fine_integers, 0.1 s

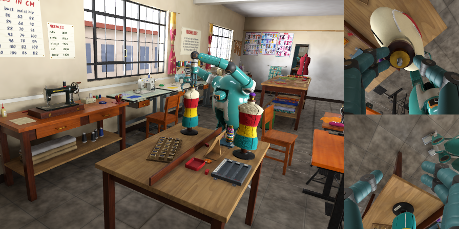R 295 -331 1071, 1 0 -100, -86 51 -1, 59, tips 0 -39 146, 12 38 146, -12 38 147. L 542 54 1208, 0 0 -100, -39 -92 0, 36, tips 0 27 146, 12 -27 147, -12 -26 147. Base. Camera 1797 1561 1492, -55 -79 -27, -82 56 5
29469,-33149,107148,-15538,27219,-120,5949,0,-3860,14563,1151,3777,14605,-1152,3820,14670,54193,5399,120845,30736,-6316,92,3600,0,2672,14565,1152,-2658,14722,-1152,-2619,14697,0,0,0

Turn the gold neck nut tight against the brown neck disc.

29478,-33132,107157,-15537,27218,-123,6029,0,-3888,14565,1151,3814,14609,-1151,3807,14668,54232,5391,120796,31376,1127,93,3585,0,2678,14560,1152,-2586,14720,-1151,-2551,14693,0,-19,0
